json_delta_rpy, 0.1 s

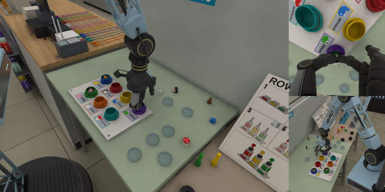R 611 -78 39, 0 0 -100, 70 72 0, 1, tips 0 -12 158, 30 95 176, 0 12 160, -30 97 176. Base. Camera 381 -567 548, 35 67 -65, 90 -44 2

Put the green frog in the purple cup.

{"arm": {"grip": 0.02}}
